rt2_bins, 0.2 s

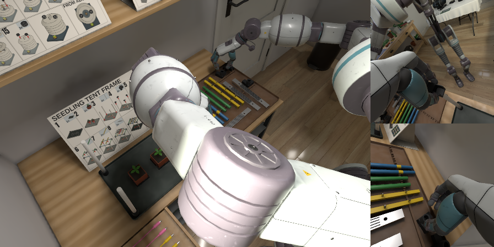R 393 -725 89, 1 1 -100, 100 -3 1, 36, tips 21 29 153, 34 86 154, 10 86 154. L 540 -163 334, 0 0 -100, 100 1 0, 21, tips 21 -36 153, 34 -77 155, 9 -79 155. Base. Camera 532 304 1003, 4 -57 -82, -100 -6 -1

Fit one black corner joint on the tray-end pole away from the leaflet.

0 128 128 128 128 128 128 178 128 128 128 128 128 128 128 128 128 128 129 126 125 130 128 241 128 128 128 128 128 128 128 128 128 128 128 128
